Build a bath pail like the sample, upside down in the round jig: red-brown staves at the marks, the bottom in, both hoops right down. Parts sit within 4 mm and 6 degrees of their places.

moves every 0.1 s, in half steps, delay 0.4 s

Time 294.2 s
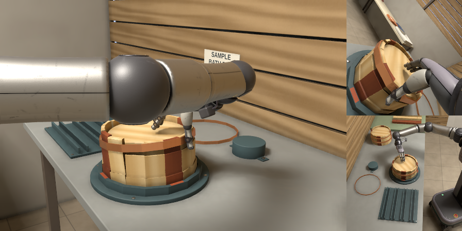C517 R498569436473595519422467554081t512489603i517588605m503590605r490590602e485526360

R498492499493500489500
R498484499485500478500
R498468499481500469500t500499500
R496458499479500468500
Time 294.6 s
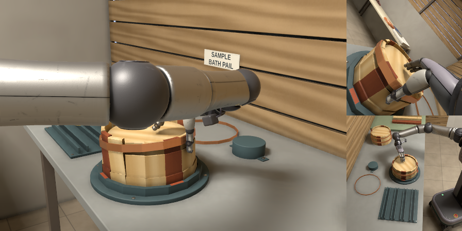C517 R498569436471594520423465554081t513491604i517588605m503590605r490590602e485527360

R487454507478500470500e498468499
R472460516480498471500
R448472530485494480500
R426486538493492489500
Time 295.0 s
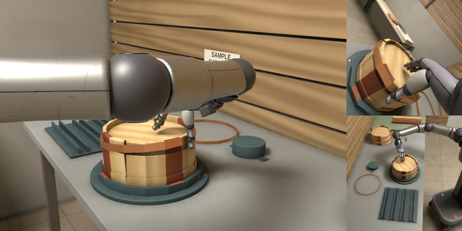C517 R499566435483598512420479556081t512490604i517588605m503590605r490590602e485521359

R414494544498490496500
R408498544500488500500
R408498544500488500500
R414498544500488500500
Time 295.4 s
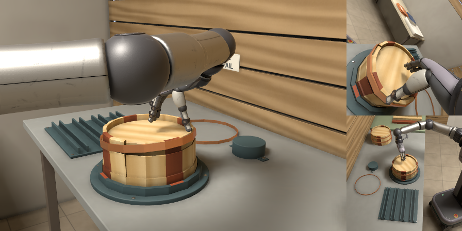C517 R493561438498600501417498555081t512490603i517588605m503590605r490590602e485517361

R439498531
R468498515
R489498501502498501500
hold
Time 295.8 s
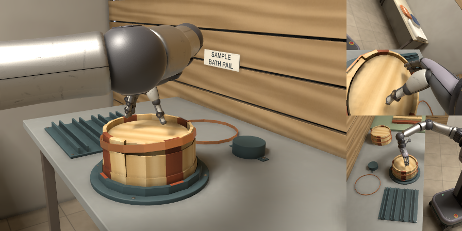C517 R478560446499600500413499550081t512490603i517588605m503590605r490590602e484516366

R498500499
hold
R504498498
R531496481502504501500
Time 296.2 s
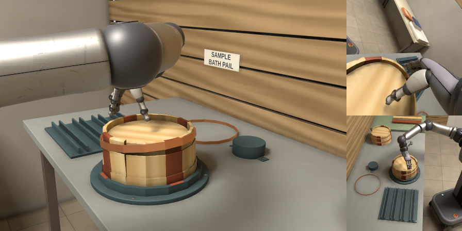C517 R472560449499600501412499547081t512490603i517588605m503590605r490590602e483515367

R561496462502510504500e509510463
R582496448502514507500e511514455
R591496444504514508500e509518456
R582498448507512511500e507512462
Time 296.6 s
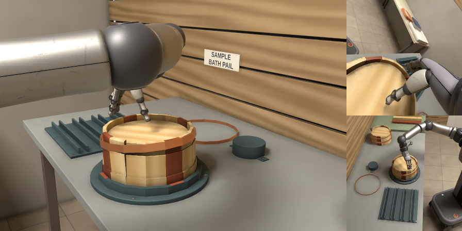C517 R473560448499600501412498547081t512490603i517588605m503590605r490590602e483516367

R569504455510510513500e507514472
R544510471508508512500e503512480
R521514486505504509500e500512490
R505514497e500510497
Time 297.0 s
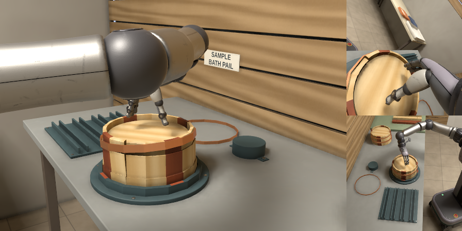C517 R487560440494600503416493554081t512490603i517588605m503590605r490590602e485518359

R497514500502500501500
R497512500
R498514499
R498516499
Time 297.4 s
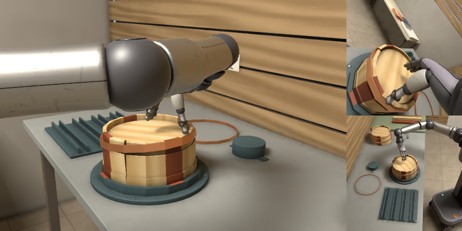C517 R495562436488599508419485557081t512490603i517588605m503590605r490590602e486520357

R500516500
R500516500502500501500
R500518500503500505500
R503522500508500512500t498504501
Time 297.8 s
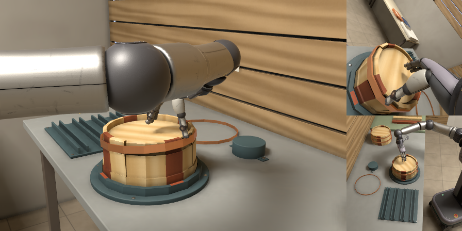C517 R495564435488599509419485557081t513488603i517588605m503590605r490590602e486521357

R504520498513500518500t499505501
R504520498510500516500t499506502
Rt499508503
R502520501502498507500t500509503
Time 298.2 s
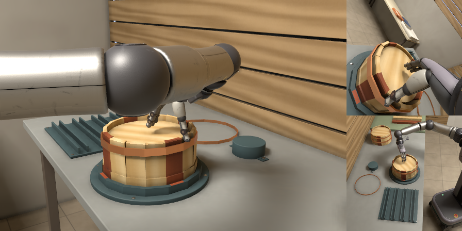C517 R495566435487599510419483556081t513487602i517588605m503590605r490590602e486522356

Rt500509503
Rt499510502
hold
Rt498509502
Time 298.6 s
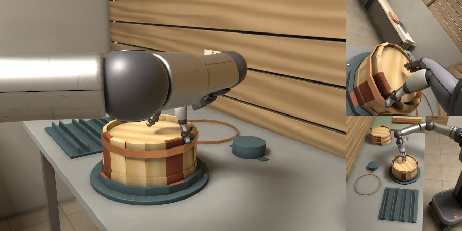C517 R495565435481597515420476556081t512486601i517588605m503590605r490590602e486523356

hold
Rt501505502
hold
Rt502506502
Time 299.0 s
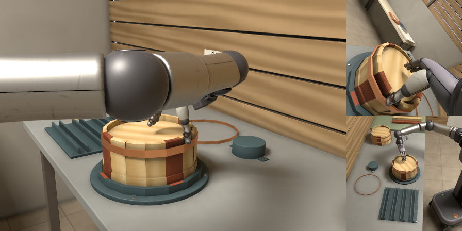C517 R496565434481597514420476556081t511490603i517588605m503590605r490590602e486523356

Rt502507502
hold
Rt502507502
hold
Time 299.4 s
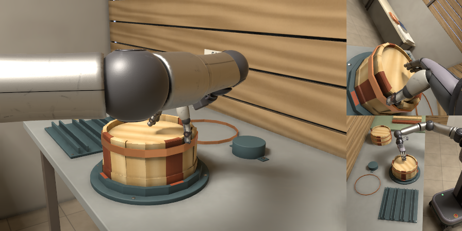C517 R496565435481597514420476555081t511489603i517588605m503590605r490590602e486523356

Rt502508502
Rt502508502
hold
Rt503508502
Rt503508502
Rt503508502
Rt503509502
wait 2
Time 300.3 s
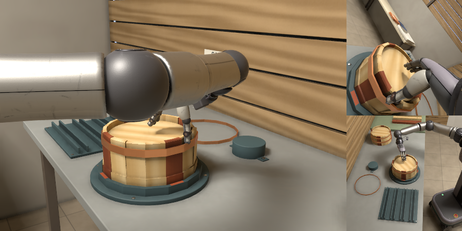C517 R496565435481597514420477555081t512490603i517588605m503590605r490590602e486523356

hold
Rt502507501
Rt501505501
Rt501503500
Rt501502500
hold
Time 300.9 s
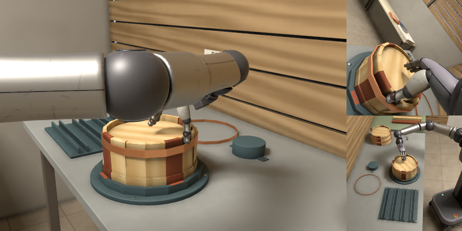C517 R496565435481597514420477555081t513491603i517588605m503590605r490590602e486523357

Rt502503500
hold
hold
Rt502504501
hold
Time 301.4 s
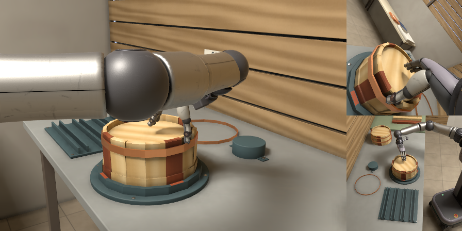C517 R496565435481597514420476555081t512491602i517588605m503590605r490590602e486523357

hold
hold
Rt503504501
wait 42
R496512502494500498500
R497502503490500490500
R500490500490500490500
R504482498495496493500
R509480505498484499500
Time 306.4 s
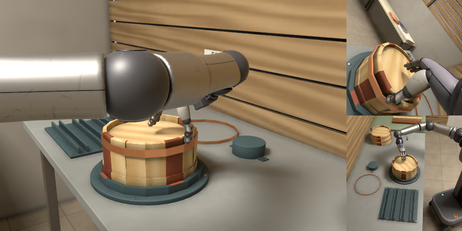C517 R496565435482597514420477555081t513490602i517588605m503590605r490590602e486523357

R513484516500472500500t499497500
R516488525500462500500t498496500
R515492530500460500500
R514492527500464500500
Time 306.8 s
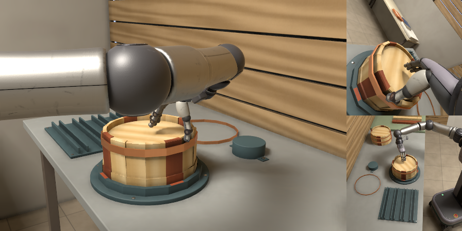C517 R497564434487599509418485555081t515494603i517588605m503590605r490590602e485521358

R506492518500472500500
hold
R494496501
hold
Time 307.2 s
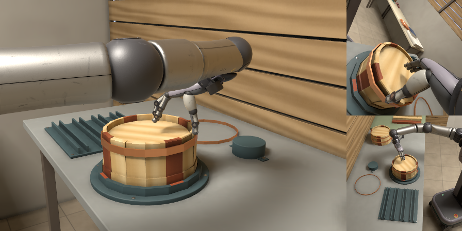C517 R500562439485599506408484536081t513490603i517588605m503590605r490590602e479521379

hold
hold
hold
hold
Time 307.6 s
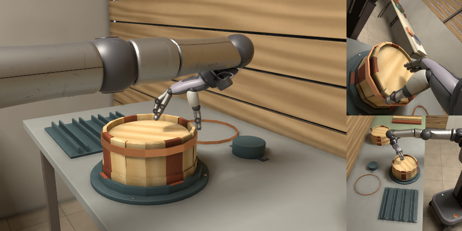C517 R501561440485599505405484527081t513490603i517588605m503590605r490590602e473522390

hold
hold
hold
hold
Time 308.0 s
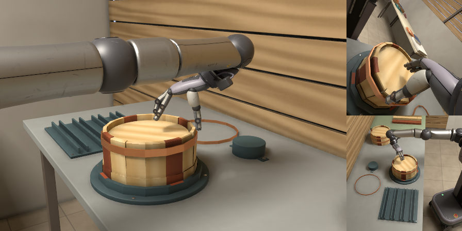C517 R501562440485599504405484527081t513490603i517588605m503590605r490590602e473522390

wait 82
R502500507500514500500e520498472
R507502516500530497500
R512502523501540498500
R511502524501542498500
R505508519500532500500
R498514512500518500500
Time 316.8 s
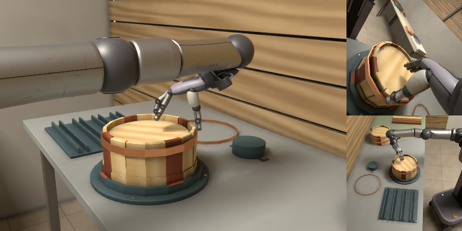C517 R501562442486599505407485534081t513490603i517588605m503590605r490590602e475522386

R489512507500508500500
R483506505
R485500503
R490498500
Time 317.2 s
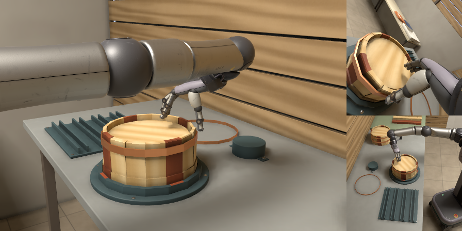C517 R503564445487599508416485552081t513490603i517588605m503590605r490590602e479522379

R495490491
R495482481500502497500
R486474460497504495500
R474474446495508491500
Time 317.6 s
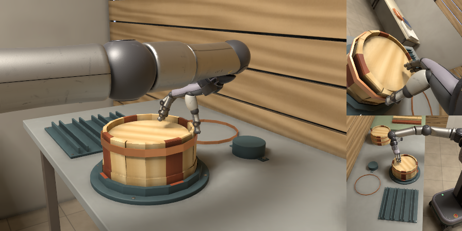C517 R501565446487599508417485553081t512488603i517588605m503590605r490590602e480522376

R467480448493518492500e522490392
R468488459497530495500
R472492475497538497500
R475494483498542499500
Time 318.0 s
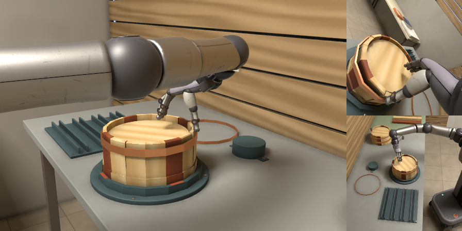C517 R500561440491599506417489555081t513489603i517588605m503590605r490590602e484519366

R476498486500544500500
R477498487500546500500
R476498486500546500500
R474496487500546500500
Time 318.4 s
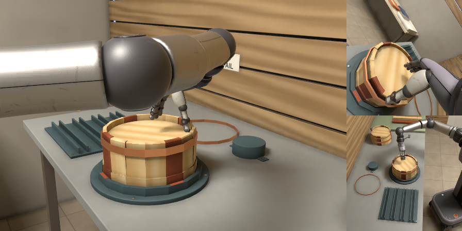C517 R495560434495600505430492571081t513490603i517588605m503590605r490590602e486518350

R474498487500544500500
R476498488500544500500
R478498490500546500500
R476498491500546500500
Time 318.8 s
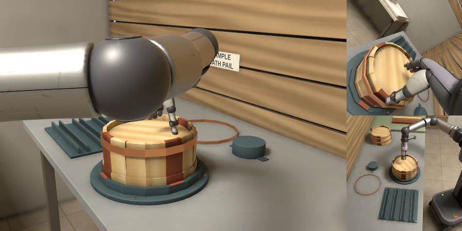C517 R491560432497600507453493588081t513490603i517588605m503590605r490590602e485518339

R474498494500546500500
R473500499502546501500
R473500502502546501500
R472500503504546501500
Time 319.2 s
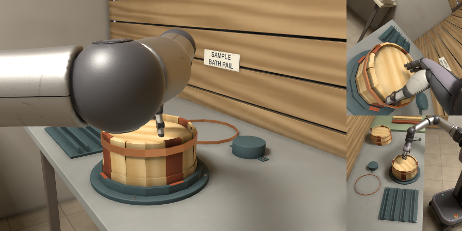C517 R488560430499600507479493597081t513490603i517588605m503590605r490590602e484518332

R472500503504546501500
R472500503503546500500
R471498505503546500500
R471500505503546500500
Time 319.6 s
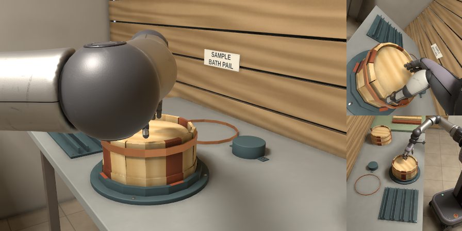C517 R483560430501600508506492599081t513490603i517588605m503590605r490590602e483518329

R472500506504546498500
R473500504504546498500
R472500503504546498500e507494539
R473500504503544500500e509496540
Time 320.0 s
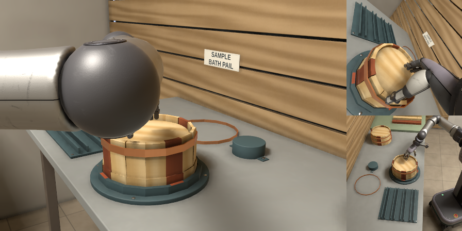C517 R479560430503599509533490594081t513490603i517588605m503590605r490590602e484518330

R479500504501530498500e505494535
Re502494520
hold
hold
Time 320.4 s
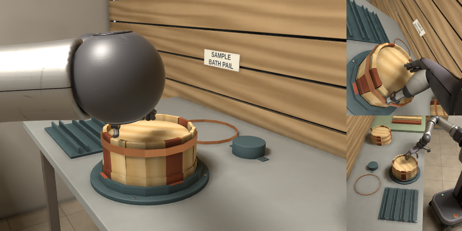C517 R474560431507599510557488581081t513490603i517588605m503590605r490590602e485516336

hold
hold
hold
hold
